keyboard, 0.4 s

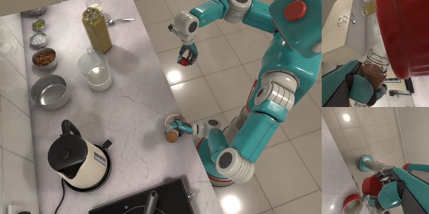R 74 688 539, -39 82 -41, 76 54 36, 33, tips 8 11 82, 15 53 83, 3 54 83, -8 47 80, -18 48 72. L 18 813 298, -80 38 -46, 59 52 -61, 13, tips 11 -15 79, 14 -39 80, 3 -38 81, -8 -44 79, -18 -50 72. Camera 1807, -1 89 45, 100 1 0

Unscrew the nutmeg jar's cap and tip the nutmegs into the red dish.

R> x15 thumb 2 0 0 L> d3 r14 w17 k22 j4 x13
